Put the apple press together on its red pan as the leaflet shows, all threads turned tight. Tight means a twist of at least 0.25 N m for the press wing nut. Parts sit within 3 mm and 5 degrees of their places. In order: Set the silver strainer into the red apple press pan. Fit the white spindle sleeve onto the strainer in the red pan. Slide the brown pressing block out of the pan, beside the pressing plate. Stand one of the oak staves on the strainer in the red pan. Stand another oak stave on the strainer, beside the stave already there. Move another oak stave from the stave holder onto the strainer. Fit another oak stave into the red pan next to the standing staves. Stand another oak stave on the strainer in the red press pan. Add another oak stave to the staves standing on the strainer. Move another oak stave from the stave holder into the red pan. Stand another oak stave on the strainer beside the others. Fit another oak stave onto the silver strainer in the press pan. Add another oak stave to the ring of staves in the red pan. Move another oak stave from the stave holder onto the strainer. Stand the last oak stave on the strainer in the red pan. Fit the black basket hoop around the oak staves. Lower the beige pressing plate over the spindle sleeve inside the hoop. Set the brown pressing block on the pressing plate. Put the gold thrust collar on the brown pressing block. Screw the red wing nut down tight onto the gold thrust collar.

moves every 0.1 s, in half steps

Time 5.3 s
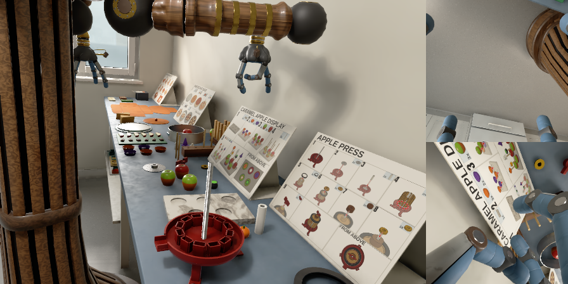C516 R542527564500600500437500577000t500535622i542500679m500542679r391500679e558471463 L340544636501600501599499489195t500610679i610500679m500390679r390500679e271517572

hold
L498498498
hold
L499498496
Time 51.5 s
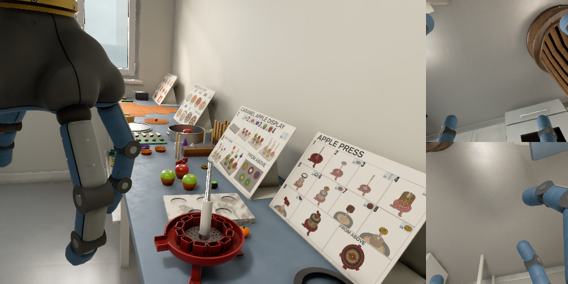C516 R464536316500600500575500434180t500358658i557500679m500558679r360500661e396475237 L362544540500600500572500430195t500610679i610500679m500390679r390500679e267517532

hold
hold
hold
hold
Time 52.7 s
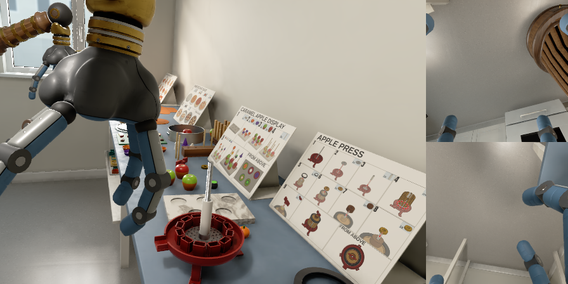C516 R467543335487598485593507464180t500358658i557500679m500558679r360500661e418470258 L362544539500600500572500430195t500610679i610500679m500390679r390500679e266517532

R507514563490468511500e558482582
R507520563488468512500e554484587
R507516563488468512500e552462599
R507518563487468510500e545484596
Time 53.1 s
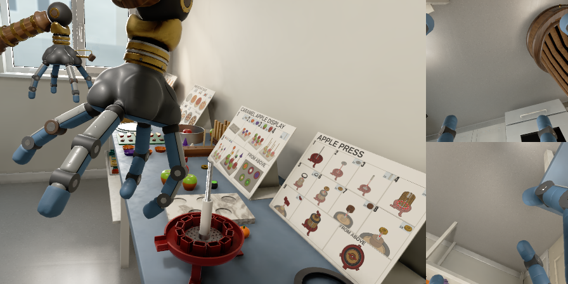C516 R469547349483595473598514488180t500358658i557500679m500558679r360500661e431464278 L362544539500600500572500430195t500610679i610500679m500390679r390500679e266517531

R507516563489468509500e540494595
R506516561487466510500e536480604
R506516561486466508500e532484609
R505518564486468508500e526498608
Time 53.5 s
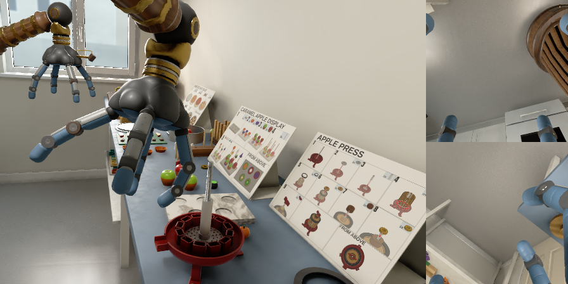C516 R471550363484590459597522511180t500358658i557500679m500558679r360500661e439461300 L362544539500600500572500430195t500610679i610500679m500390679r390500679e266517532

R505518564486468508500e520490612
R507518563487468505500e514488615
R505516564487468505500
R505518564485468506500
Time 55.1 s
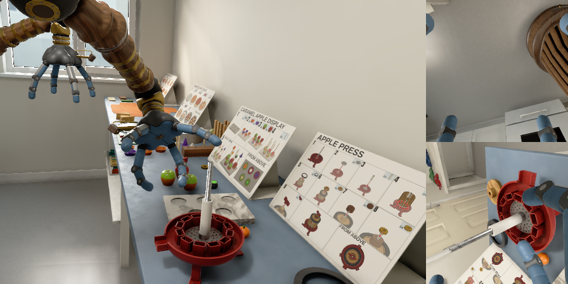C516 R480567419536558427548556568180t500358658i557500679m500558679r360500661e430477381 L361544540500600500572500430195t500610679i610500679m500390679r390500679e266517532

R504554542490474499500e469560549
R503576524493482500500e468568540
R501580509e469566530
R497576499501496497500e474560522
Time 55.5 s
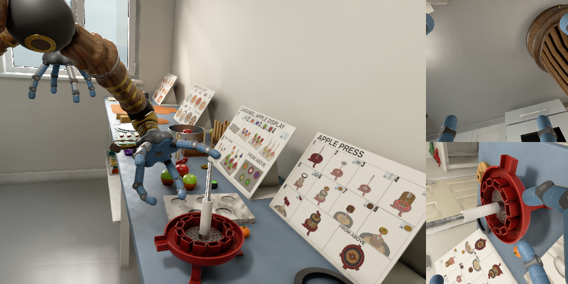C516 R481581427546553428538561569180t500358658i557500679m500558679r360500661e423490391 L362544539500600500572500430195t500610679i610500679m500390679r390500679e267517532

R498558497
R497542495
R496520498
hold
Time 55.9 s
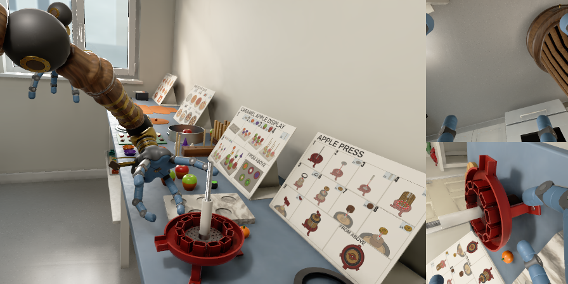C516 R481591426547553429539560570180t500358658i557500679m500558679r360500661e420497393 L361544539500600500572500430195t500610679i610500679m500390679r390500679e266517532

hold
hold
R498498497
hold
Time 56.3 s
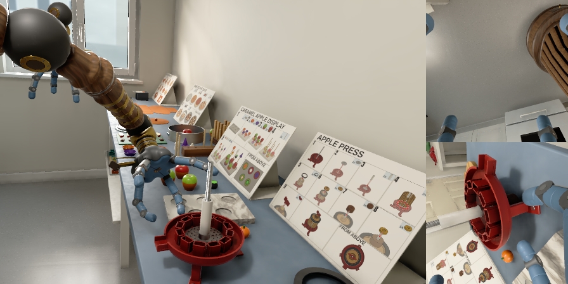C516 R481591426547553429539560570180t500358658i557500679m500558679r360500661e420497392 L361544539500600500572500430195t500610679i610500679m500390679r390500679e267517532

R499498494
hold
R497498495
hold
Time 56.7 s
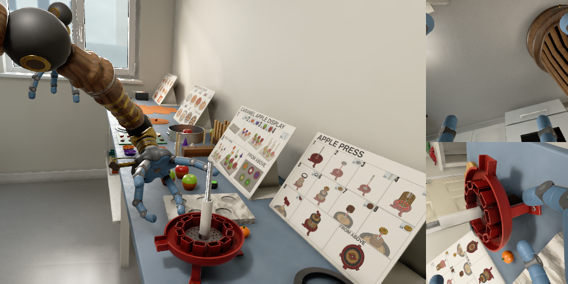C516 R481591426547553429539560570180t500358658i557500679m500558679r360500661e420497392 L362544539500600500572500430195t500610679i610500679m500390679r390500679e267517532

hold
hold
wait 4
R505504492499502498500
R515514486497504499500
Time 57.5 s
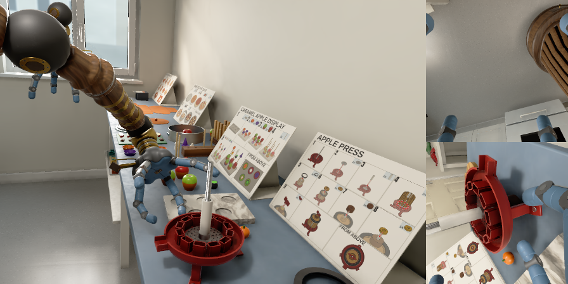C516 R482592425546552428540560569180t500358658i557500679m500558679r360500661e420498392 L361544539500600500572500430195t500610679i610500679m500390679r390500679e267517532

R523524480495508499500
R529526474495510496500
R526524473497506495500
R522518475498502497500
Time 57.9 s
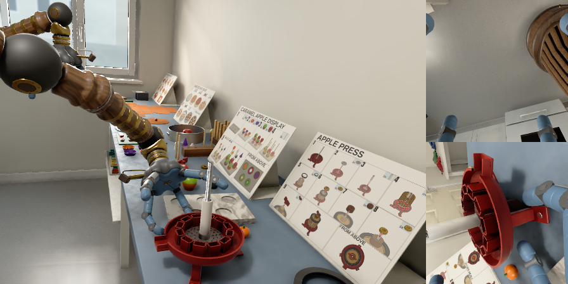C516 R488598420542549424545562565180t500358658i557500679m500558679r360500661e414508395 L362544540500600500572500430195t500610679i610500679m500390679r390500679e267517532

R521514476
R519512477
R517510478
R517512478
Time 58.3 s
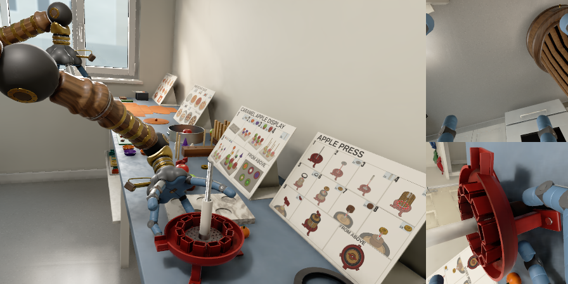C516 R492600416543549424545562565180t500358658i557500679m500558679r360500661e413512395 L361544539500600500572500430195t500610679i610500679m500390679r390500679e267517532

R517512478e487532501
R517508478e488532500
R516504476e495522499
R517500478
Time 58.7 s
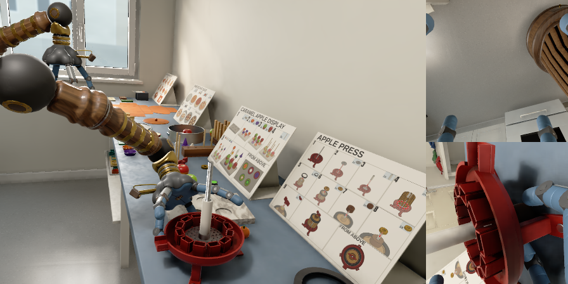C516 R497603412543549424545562564180t500358658i557500679m500558679r360500661e412517393 L361544539500600500572500430195t500610679i610500679m500390679r390500679e266517532

R512496481
R508496486
R502496492500500500500
hold
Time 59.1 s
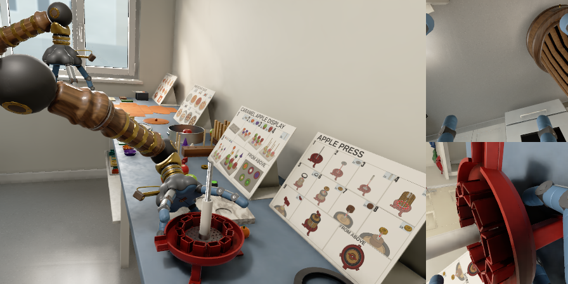C516 R500603410543549424545562565180t500358658i557500679m500558679r360500661e413517392 L362544539500600500572500430195t500610679i610500679m500390679r390500679e266517532

hold
hold
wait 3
R495496496
hold
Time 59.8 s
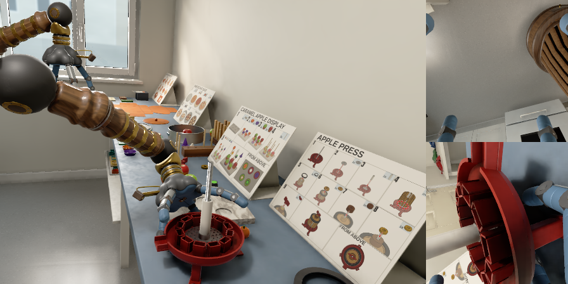C516 R499603410543549424545562564180t500358658i557500679m500558679r360500661e413517392 L362544539500600500572500430195t500610679i610500679m500390679r390500679e267517532

hold
Ri495500500m500494500
R495496496
Ri495500500
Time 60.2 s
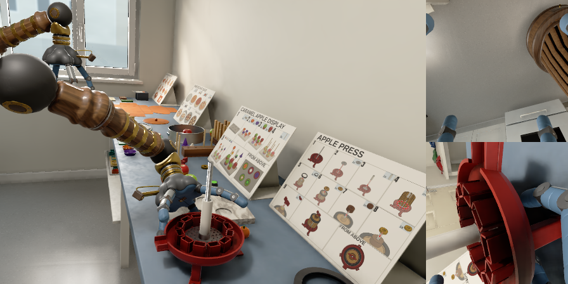C516 R499603410543549424545562565175t500358658i553500679m500553679r360500661e413517392 L361544539500600500572500430195t500610679i610500679m500390679r390500679e267517532

Ri496500500m500496500
Ri497500500
hold
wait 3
R491496493
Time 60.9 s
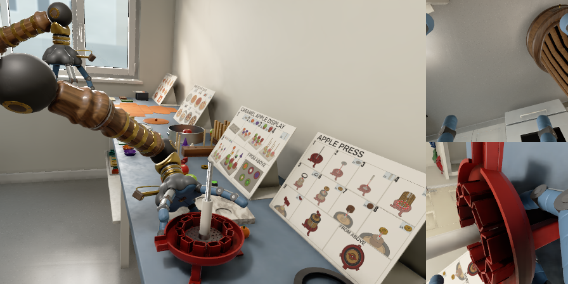C516 R499603410543549424545562564173t500358658i550500679m500550679r360500661e413517391 L361544539500600500572500430195t500610679i610500679m500390679r390500679e266517532

R487496489500502500500
R483498487500506500500
R477498485500508500500
R476498486500508500500
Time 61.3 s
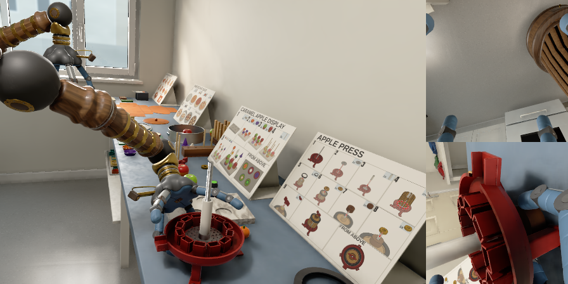C516 R496603408540548422547562563173t500358658i550500679m500550679r360500661e416515389 L362544539500600500572500430195t500610679i610500679m500390679r390500679e267517532

R477496485500506500500
R476498484500506500500
R477496485500508500500
R481498488
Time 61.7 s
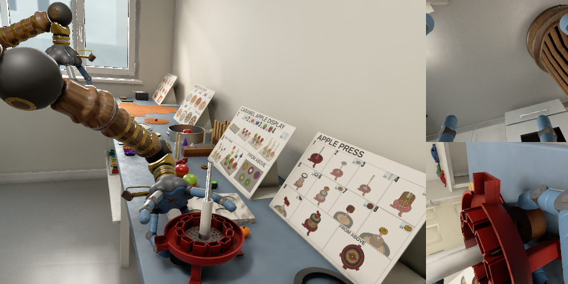C516 R491603405536548420550562560173t500358658i550500679m500550679r360500661e419514385 L362544539500600500572500430195t500610679i610500679m500390679r390500679e266517532

R485498490500504500500
hold
hold
hold
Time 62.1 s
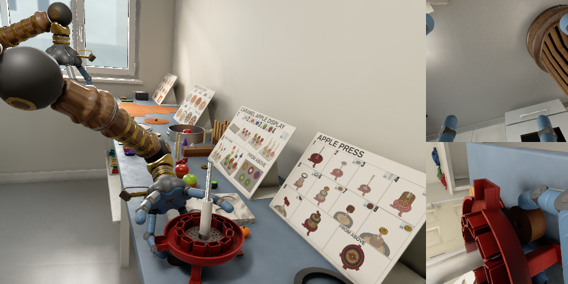C516 R490603404535548420551562560172t500358658i550500679m500550679r360500661e420513384 L361544539500600500572500430195t500610679i610500679m500390679r390500679e266517532

hold
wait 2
R497498499
hold
hold
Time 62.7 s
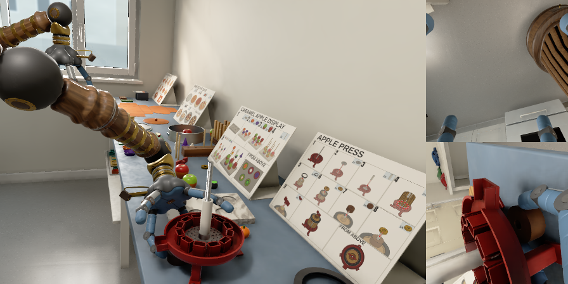C516 R490603405535548420551562560172t500358658i550500679m500550679r360500661e420514385 L362544539500600500572500430195t500610679i610500679m500390679r390500679e266517532

R498498497
Ri505500500m500504500
hold
Ri505500500m500504500
Ri504500500m500505500
hold
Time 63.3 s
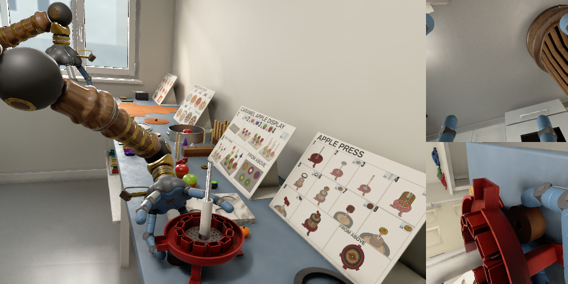C516 R490603405535548420551562560178t500358658i556500679m500555679r360500661e419514385 L361544539500600500572500430195t500610679i610500679m500390679r390500679e266517532

hold
hold
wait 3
R498496504
R495496512501500502500
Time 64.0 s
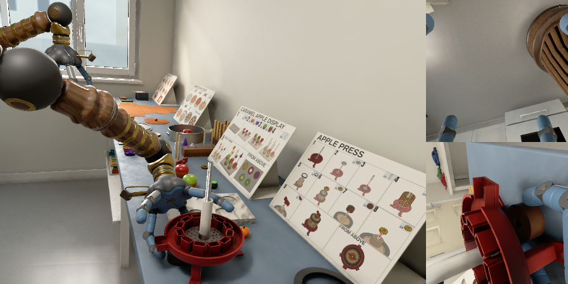C516 R490603405535548420551562560180t500358658i557500679m500557679r360500661e419514385 L362544539500600500572500430195t500610679i610500679m500390679r390500679e266517532

R492494518503500501500
R491492524503500501500
R491490531503500501500
R489490532503498501500
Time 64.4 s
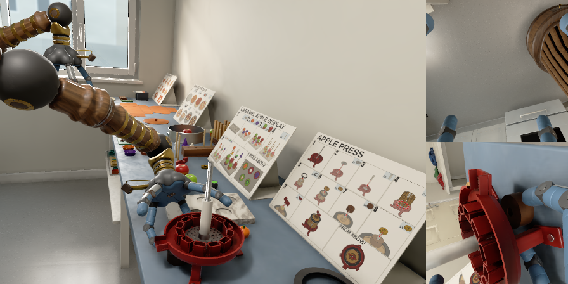C516 R489602412534550421550561561180t500358658i557500679m500557679r360500661e415515391 L361544539500600500572500430195t500610679i610500679m500390679r390500679e266517532

R485486534503498501500
R482480536505498501500
R475472540
R471466538503498501500
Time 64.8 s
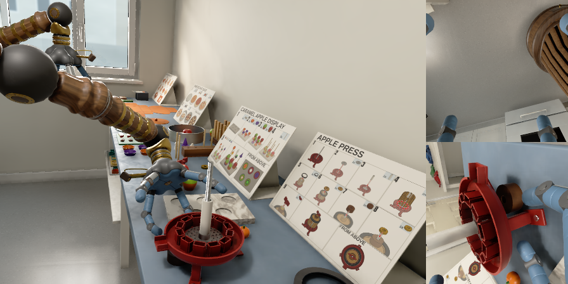C516 R485597421535553423549560563180t500358658i557500679m500557679r360500661e412513396 L362544539500600500572500430195t500610679i610500679m500390679r390500679e267517532

R471470533503498501500
R478476522503500501500e495480515
R486488508e490490515
R494492501
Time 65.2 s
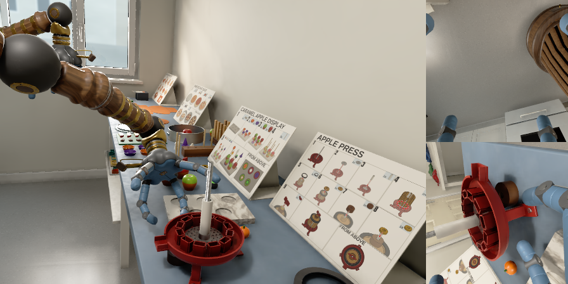C516 R482594426535554424548559564180t500358658i557500679m500557679r360500661e413508397 L361544539500600500572500430195t500610679i610500679m500390679r390500679e267517532

hold
hold
hold
hold
R497476495
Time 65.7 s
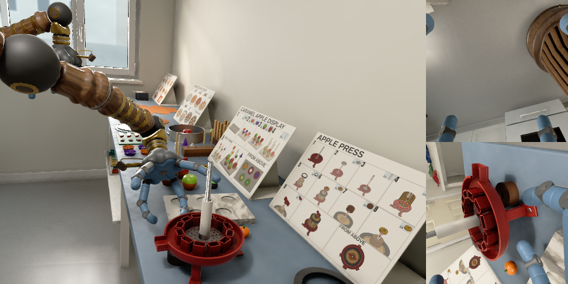C516 R481593426535554423548560564180t500358658i557500679m500557679r360500661e412508397 L361544539500600500572500430195t500610679i610500679m500390679r390500679e267517532

R497450495
R498420497
R497406495500498500500
R496422489500488500500e542432461
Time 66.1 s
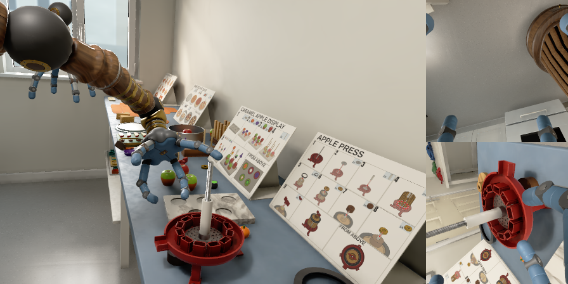C516 R481576426537554425547559566180t500358658i557500679m500557679r360500661e422497390 L362544539500600500572500430195t500610679i610500679m500390679r390500679e267517532

R493450481500478500500
R492474475498470501500
R490488471497466499500
R490496471499464498500
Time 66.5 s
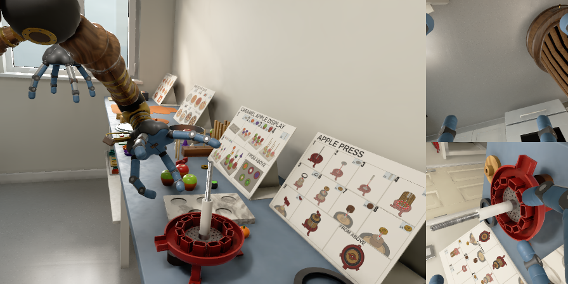C516 R480572421555553436530559575180t500358658i557500679m500557679r360500661e432485377 L361544539500600500572500430195t500610679i610500679m500390679r390500679e266517532

R490500471500464500500
R490502471498466501500e520468456
R490502471498466501500e517466455
R490504471500464500500e517468455
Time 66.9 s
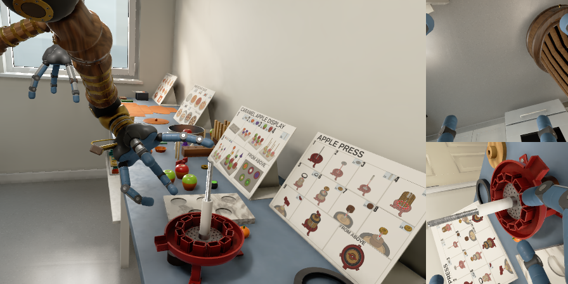C516 R479572416571553453508560580180t500358658i557500679m500557679r360500661e437477364 L361544539500600500572500430195t500610679i610500679m500390679r390500679e266517531

R493504472500464500500e515470454
R493506472499464498500e513474455
R493502472499464498500e510468454 Le502498503
R492504470500464500500e509468453
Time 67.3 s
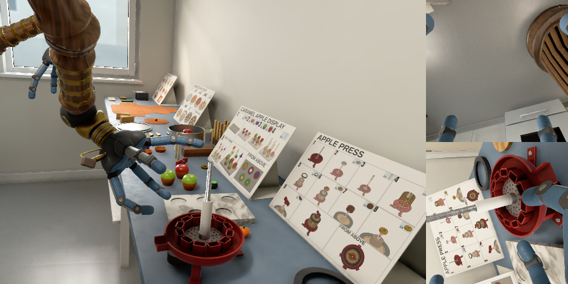C516 R478574411582552475486560578180t500358658i557500679m500557679r360500661e440469354 L361545539500600500572500430195t500610679i610500679m500390679r390500679e266517531

R492504470500464500500e511480440
R493502472502464499500e514500417
R491508468502464499500e513524397
R493506469500464500500e509530385
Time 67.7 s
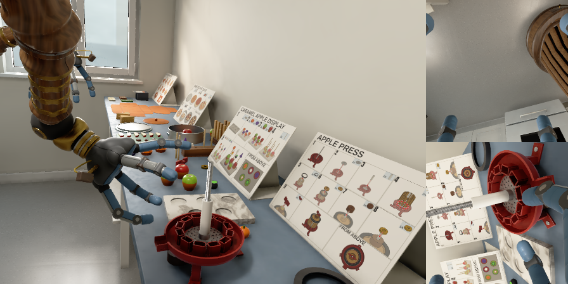C516 R477575406585552498465560571180t500358658i557500679m500557679r360500661e443469336 L362544539501600500572500430195t500610679i610500679m500390679r390500679e266517532

R494504471502464499500e502528382
R494504471502462499500e494526385
R494506471501462497500e489528379
R496504470502462496500e477528374
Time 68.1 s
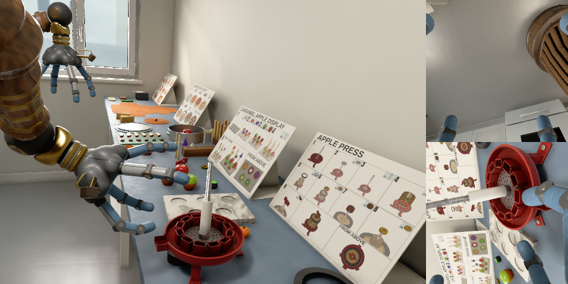C516 R476576401583551522447561559180t500358658i557500679m500557679r360500661e442474311 L361545539501600500572500430195t500610679i610500679m500390679r390500679e266517532

R494506471503462498500e473520379
R494506471502462499500e468510387
R496510470502462499500e462512392
R497516472502462499500e456522394
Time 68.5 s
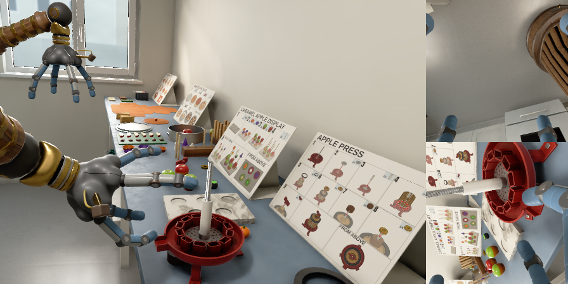C516 R475578396574551544433561542180t500358658i557500679m500557679r360500661e435477287 L361544539501600500572500430195t500610679i610500679m500390679r390500679e266517532

R499524470502462499500e454524402
R497544476503470501500
R499560482503482501500
R499568491502490499500
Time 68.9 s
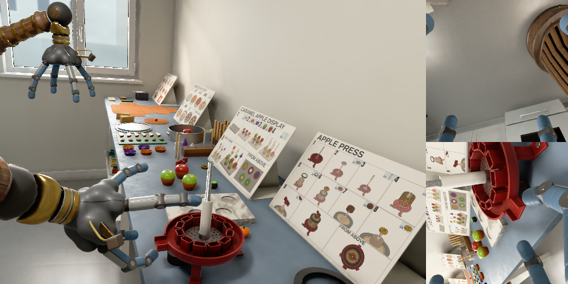C516 R474589393564550558426561529180t500358658i557500679m500557679r360500661e428485272 L361544539500600500572500430195t500610679i610500679m500390679r390500679e267517532

R500570496e482574490
R500558496e476576486
R498542497e478560487
R498522497e489534497
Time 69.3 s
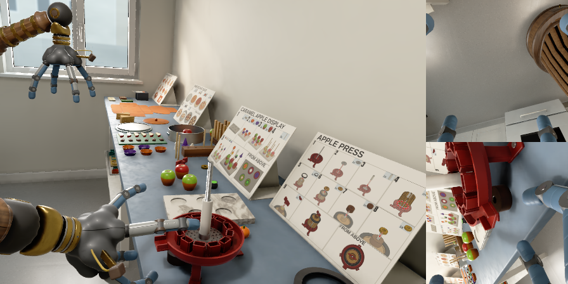C516 R474600392564550559426562528180t500358658i557500679m500557679r360500661e423500270 L362544539500600500572500430195t500610679i610500679m500390679r390500679e267517532

hold
hold
hold
hold
hold
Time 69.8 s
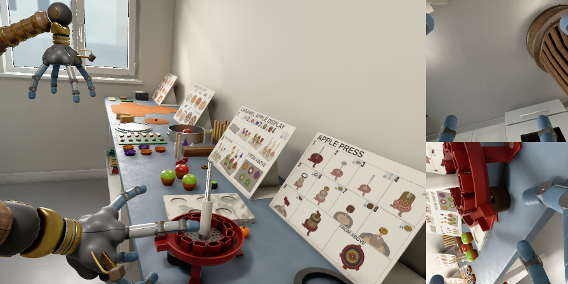C516 R474601392564550558426562528180t500358658i557500679m500557679r360500661e423501270 L362544539500600500572500430195t500610679i610500679m500390679r390500679e267517532

hold
hold
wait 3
R510502508
R520506518
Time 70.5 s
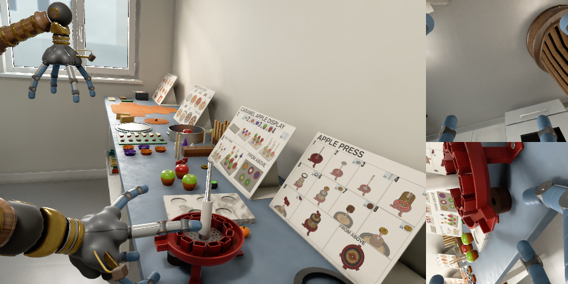C516 R475601393564550559426562528180t500358658i557500679m500557679r360500661e423501270 L361544539500600500572500430195t500610679i610500679m500390679r390500679e267517532

R531510528
R535508532
R534504531
R529500525
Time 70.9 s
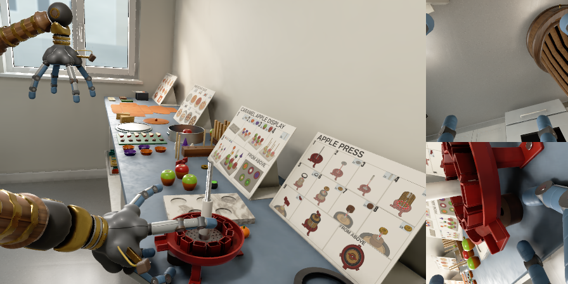C516 R484603401564550559426561528180t500358658i557500679m500557679r360500661e427503278 L362544540500600500572500430195t500610679i610500679m500390679r390500679e267517532

R527498521
R526496524
R526498524
R525500522
